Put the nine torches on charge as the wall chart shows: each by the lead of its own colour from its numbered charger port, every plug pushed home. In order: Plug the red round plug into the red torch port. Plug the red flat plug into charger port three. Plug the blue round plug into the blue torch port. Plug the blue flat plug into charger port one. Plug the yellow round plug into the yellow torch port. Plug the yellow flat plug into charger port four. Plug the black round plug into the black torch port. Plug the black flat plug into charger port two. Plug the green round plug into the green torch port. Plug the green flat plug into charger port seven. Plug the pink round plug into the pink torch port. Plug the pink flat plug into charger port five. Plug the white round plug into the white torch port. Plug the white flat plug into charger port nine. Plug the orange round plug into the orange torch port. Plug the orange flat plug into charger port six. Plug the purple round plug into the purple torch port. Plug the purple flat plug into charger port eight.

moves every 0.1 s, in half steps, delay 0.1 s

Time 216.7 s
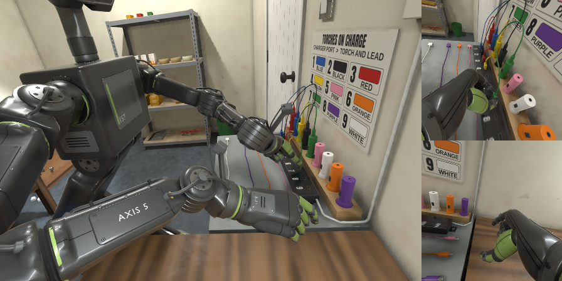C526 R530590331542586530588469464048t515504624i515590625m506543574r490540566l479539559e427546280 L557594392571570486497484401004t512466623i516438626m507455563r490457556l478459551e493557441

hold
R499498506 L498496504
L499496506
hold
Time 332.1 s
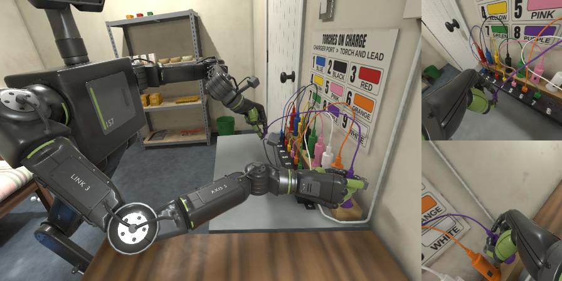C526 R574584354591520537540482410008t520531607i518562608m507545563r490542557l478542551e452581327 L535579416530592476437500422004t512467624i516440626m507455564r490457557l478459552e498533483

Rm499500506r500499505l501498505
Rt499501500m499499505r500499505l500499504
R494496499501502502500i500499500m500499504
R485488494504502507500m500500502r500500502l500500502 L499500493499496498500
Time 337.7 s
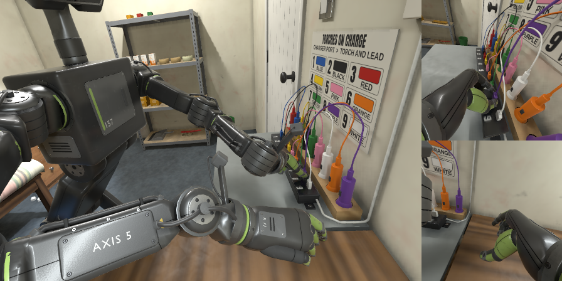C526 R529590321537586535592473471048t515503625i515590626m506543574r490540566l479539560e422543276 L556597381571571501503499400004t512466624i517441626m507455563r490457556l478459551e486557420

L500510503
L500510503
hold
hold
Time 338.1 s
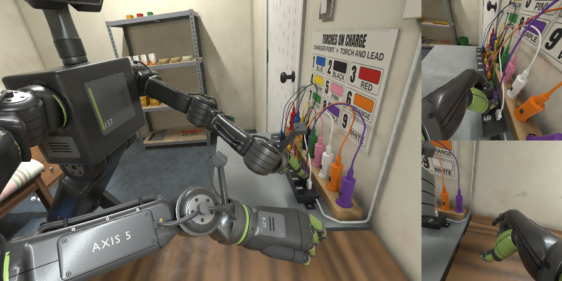C526 R529590321537586535592473471048t515503625i515590626m506543574r490540566l479539560e422543277 L556597380569572501503499400003t512466624i517441626m507455563r490457556l478459551e486556418

L500512503t503477492i502522491
L498514501t506466484i505533483r500501500
L498516501t507460479i507538477
L498518501t507459478i508539477
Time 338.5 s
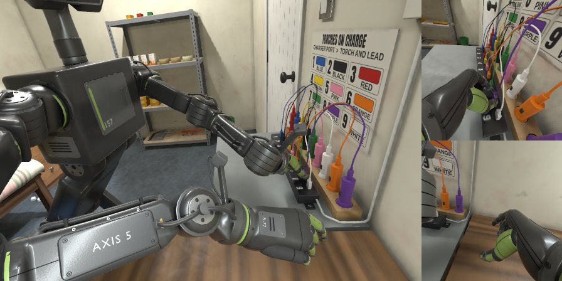C526 R529590322537586535592473471048t515503625i515590626m506543574r490540566l479539560e422543277 L557598380570572502503500400003t512466624i516441626m507455563r490457556l478459551e485556418

L498520501t507460479r500499499
L498524504t507461479
L498526504
L500522503
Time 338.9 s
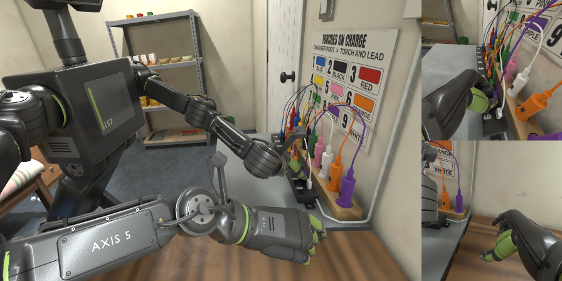C526 R529590322537586535592473471048t515503625i515590626m506543574r490540566l479539560e422543277 L556599380570572502503500400002t513465624i517440626m507455563r490457556l478459551e485556417

hold
Lt507462480i508541476
hold
hold
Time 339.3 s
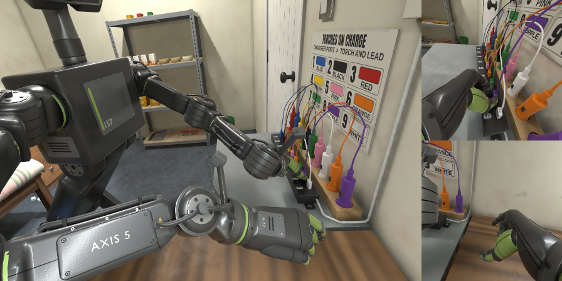C526 R529590322537586535592473471048t515503625i515590626m506543574r490540566l479539560e422543277 L556599380570571502503500400001t514463623i516439626m507455563r490457556l478459551e484557417

hold
L501514504t502480492i503523491
L501508504t499500500i500501500
L500506503t500502500i500498500
L497504503498500504500t501504500i501496500
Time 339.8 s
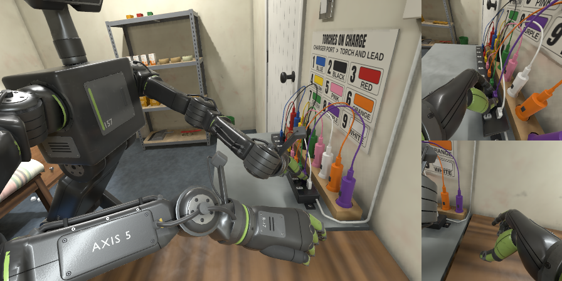C526 R529590322537586535592473471048t515503625i515590626m506543574r490540566l479539560e422543277 L556599380569572501502500400004t514465624i515438626m507455563r490457556l478459551e485557417

L488492502498500504500t500510500i500491499m500500502r500501502l500500502e509490508
L477482503499502506500t500524500i500478498m500500504r500504504l500501504e517490517
L466474509502506509500t500528501i499474499m500500506r500501505l500501503e522494533
L457470517502510512500i500482500m500500506r500501503l501502504e529494551
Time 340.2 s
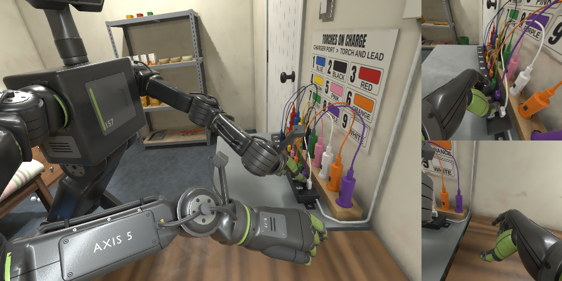C526 R529590321537586535592473471048t515503625i515590626m506543574r490540566l479539560e422543276 L553598380566575501501500400028t514481624i516422625m507455566r490459559l478459554e487556419

L458468527503518513500i500493500m499500505r500499504e543468568
L460470536506526516500m499501505l501501504e548444577
L457470546507530518500r500500503l500500502e543438581
L454468548504532517500m500501502l500500502e534442586
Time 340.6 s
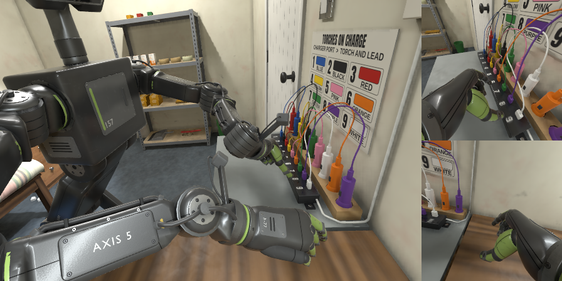C526 R529590321537586535592473471048t515503625i515590626m506543574r490540566l479539560e422543276 L544592386558581494486503401049t515497625i516410625m506456573r490459563l479461558e495550434

L448464556504534515500r500500502e525450591
L441460564503534510500r500501501e517450597
L437458568504532507500r500501501e510448590
L437458568504530505500e502452584
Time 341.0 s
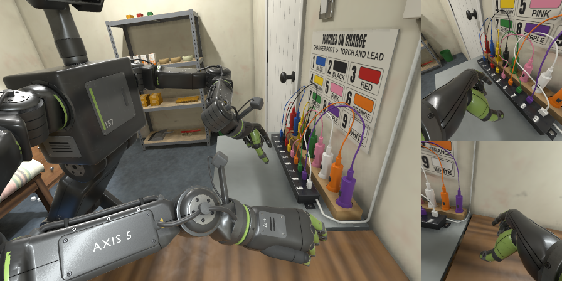C526 R529590321537586535592473471048t515503625i515590626m506543574r490540566l479539560e422543276 L533585398548586483462503408049t515497625i516410625m506457574r490459565l478461559e501539454

L438456564505526503500e497452575
L441460561507524502500e495452566
L453468549506518501500e492458553
L465476536503512500500e492472538
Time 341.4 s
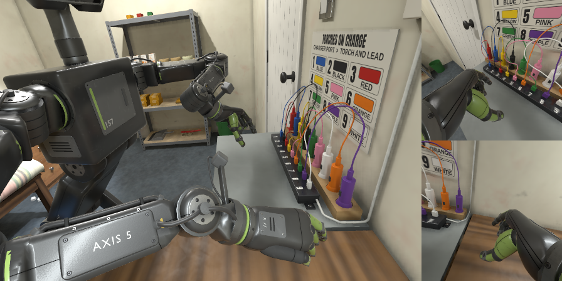C526 R529590322537586535592473471048t515503625i515590626m506543574r490540566l479539560e422543276 L520577411543587478445507417049t515497625i516410625m506457574r490460566l478461559e501528470

L481486518e497484521
L492494506501502502500
L498498501
hold
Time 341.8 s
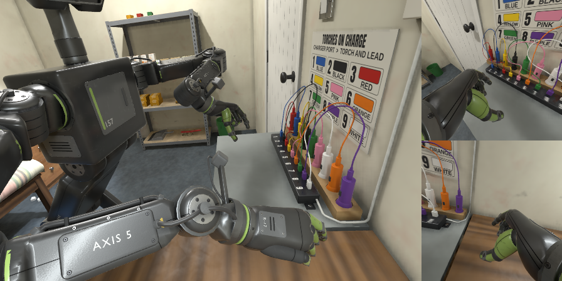C526 R529590321537586535592473471048t515503625i515590626m506543574r490540566l479539560e422543276 L517575414542588477441507419049t515497625i516410625m506457574r490460566l478461559e500524475

hold
hold
hold
hold
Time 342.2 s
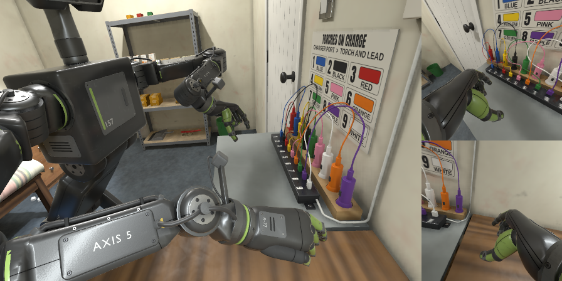C526 R529590322537586535592473471048t515503625i515590626m506543574r490540566l479539560e422543276 L517575414542588477442507419049t515497625i516410625m506457574r490460566l478461559e500524475

hold
hold
hold
hold
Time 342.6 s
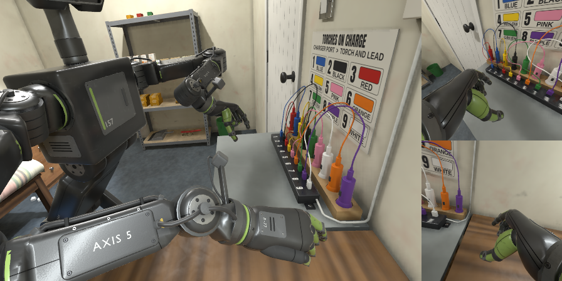C526 R529590321537586535592473471048t515503625i515590626m506543574r490540566l479539560e422543276 L517575414542588477442507419049t515497625i516410625m506457574r490460566l478461559e500524475

done
